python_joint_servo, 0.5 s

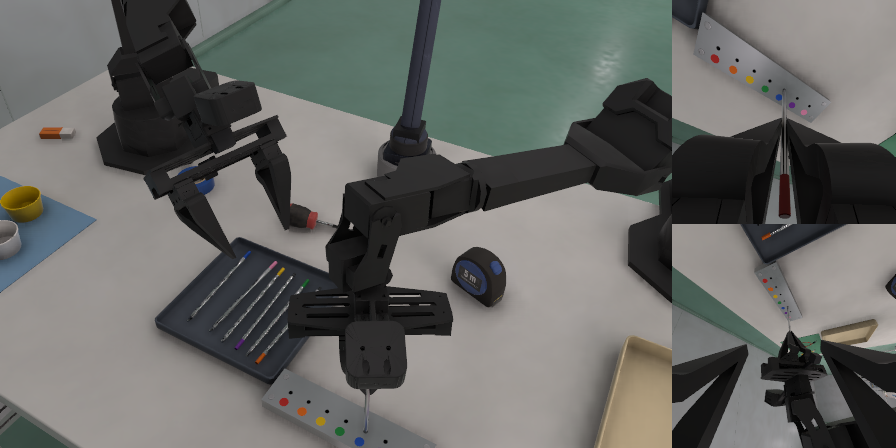R joints 44 12 88 20 39 -27, 430 -58 210, 34 61 -72, -87 50 2, 66. L joints 44 49 35 -11 92 64, 501 92 109, 18 9 -98, -35 93 2, 4. Camera 841 185 637, -70 -26 -66, -35 94 0
right.servo_j([0.762, 0.214, 1.533, 0.341, 0.677, -0.469])
right.gripper.move(0.066)
left.servo_j([0.774, 0.864, 0.603, -0.189, 1.602, 1.122])
left.gripper.move(0.004)

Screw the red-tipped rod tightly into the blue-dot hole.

left.servo_j([0.720, 0.714, 0.881, -0.023, 1.346, 0.064])
left.gripper.move(0.001)
